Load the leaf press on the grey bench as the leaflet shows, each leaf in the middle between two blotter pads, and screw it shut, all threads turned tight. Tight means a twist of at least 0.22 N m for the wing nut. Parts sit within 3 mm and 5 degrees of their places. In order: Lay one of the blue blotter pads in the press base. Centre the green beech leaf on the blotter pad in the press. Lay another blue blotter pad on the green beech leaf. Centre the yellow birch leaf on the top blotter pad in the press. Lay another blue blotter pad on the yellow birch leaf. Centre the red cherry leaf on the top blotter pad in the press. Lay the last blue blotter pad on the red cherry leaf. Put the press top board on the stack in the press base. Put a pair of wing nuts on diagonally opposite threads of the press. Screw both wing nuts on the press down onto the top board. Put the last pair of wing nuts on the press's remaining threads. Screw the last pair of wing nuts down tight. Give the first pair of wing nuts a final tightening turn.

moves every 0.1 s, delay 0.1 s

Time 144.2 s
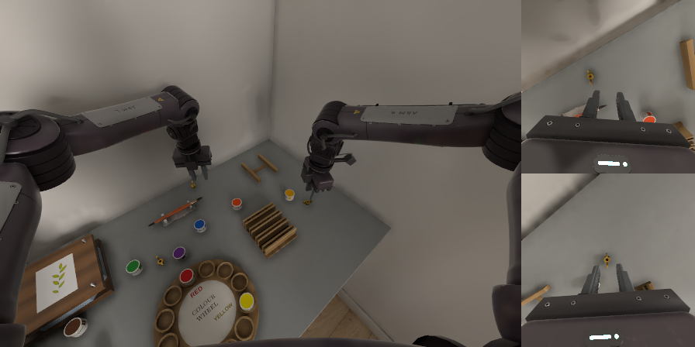C547 R543636351500600500521500402030e591537302 L443635368501600500598499520030e418545300

L477501506500481501500
L489499503500490501500
hold
hold
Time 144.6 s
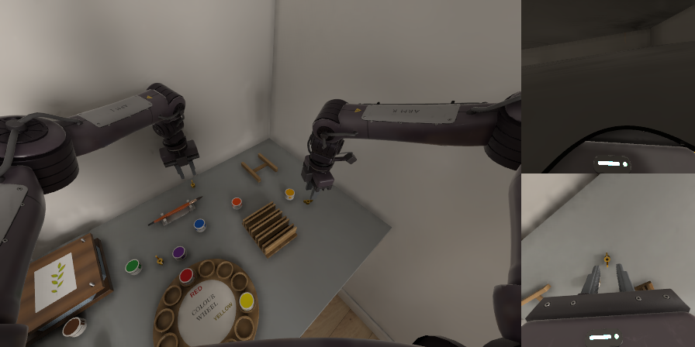C547 R543635351500600500521500402030e591536302 L434635371500600500589500545030e419547300

hold
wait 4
R501499499
R502499499 L502499497
hold
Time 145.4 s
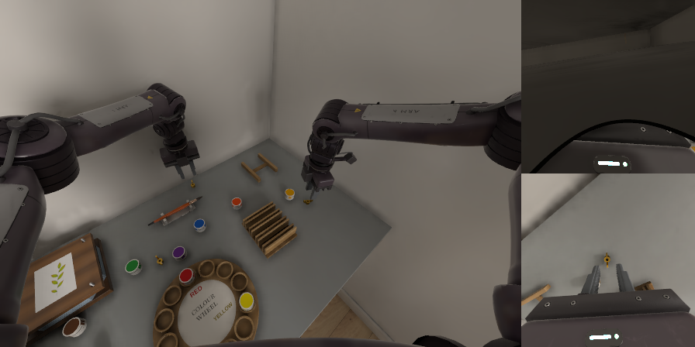C547 R543635351500600500521500402030e591536302 L434635371500600500590500544030e419547300

hold
hold
R500505499 L500505498500502500500
R500512500 L501512497500505500500
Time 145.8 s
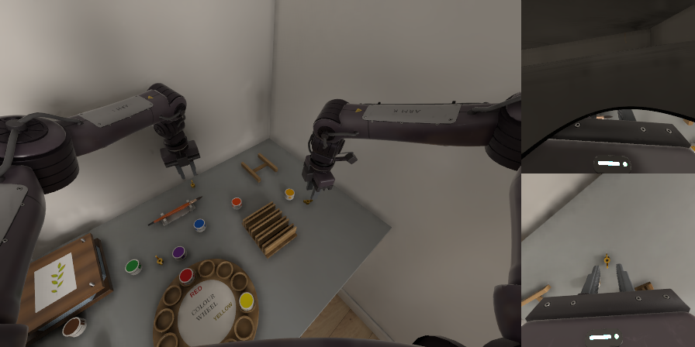C547 R543635351500600500521500402030e591536302 L435635371500600500590500544030e418547300

R499520501 L502521497500507500500
R499525501500499500500 L502525497500507499500
R500524500 L501524497500504500500
R500518500500500500500 L500519498501502500500
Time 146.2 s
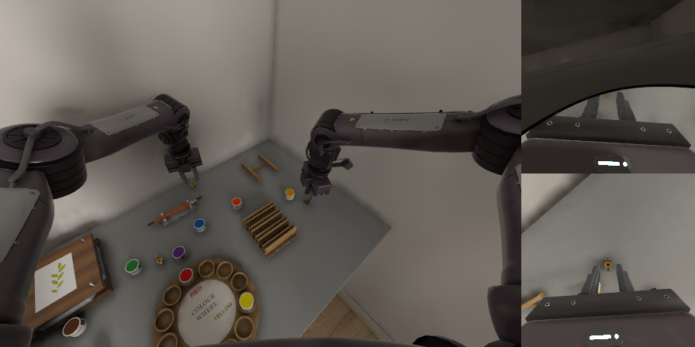C547 R543643352500600500522500402030e590541303 L435643370500600499593500536030e420551301

R500511498 L500511497
R500506498 L500505497
hold
hold
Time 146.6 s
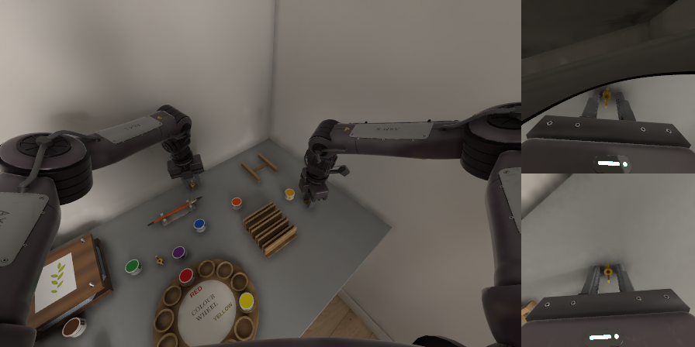C547 R543649352500600500522500402030e589544304 L435649370500600500594500534030e420555301

R500499499500500500470 L500499499500500500470
hold
hold
L500499497
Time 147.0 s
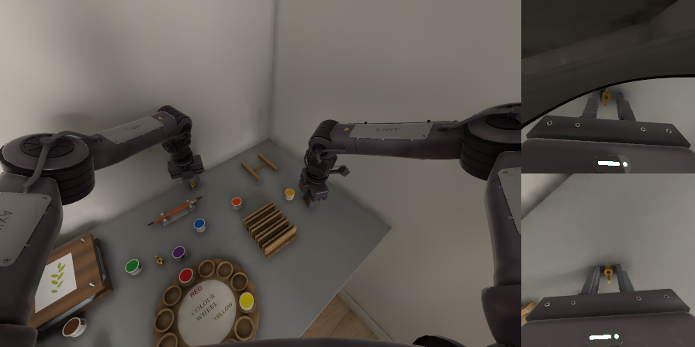C547 R543650352500600500522500402027e588544304 L435650370500600500594500534030e420555301

hold
hold
hold
hold
R500493499 L500492498
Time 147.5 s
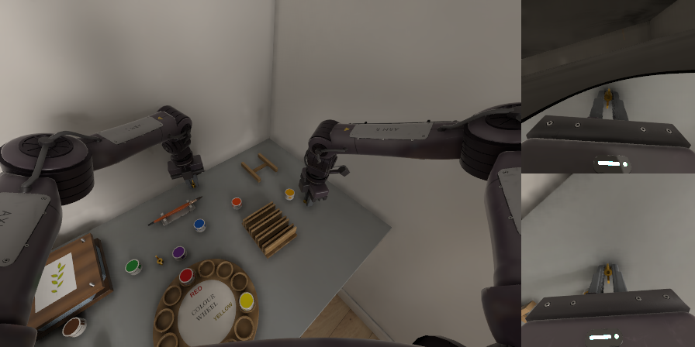C547 R543650352500600500522500402014e589544304 L435650370500600500594500534014e420555301

R500485498 L500484498500501500500
R499474496 L500474496500505500500
R497464493e501481496 L502465493500512500500
R494454488e503476493 L505458490500524500500
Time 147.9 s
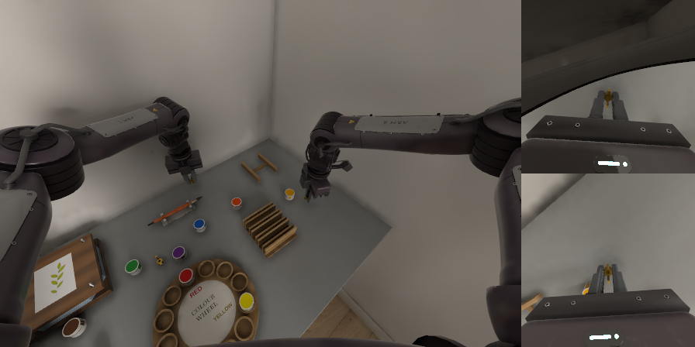C547 R543644351500600500522500402014e590541303 L436643370500600500595500531014e418551300

R491450482e504476492 L508457487500536500500e496468494
R489451479e503477491 L510457484500545500500
R489455479e498472491 L511458483500549500500e501463491
R491467483e496477493 L510461483499548501500e504464491
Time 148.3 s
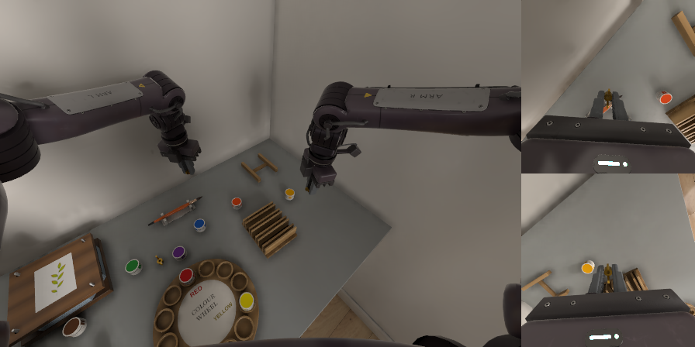C547 R538620344500600500522500402014e593530299 L439622365501600501596500471014e413537296

R494479489e497487496 L509464484499544501500e505470492
R497490495 L507474488499534500500e505480494
L505484493500522500500
L503492497500510500500
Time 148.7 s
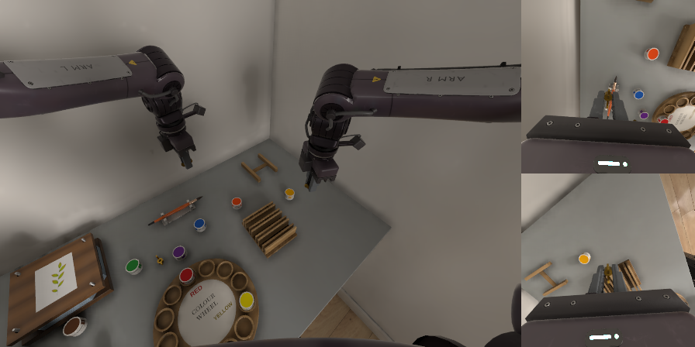C547 R536613340500600500522500402014e593523296 L443610359500600500567500425014e414523292

hold
hold
hold
hold
B499502501
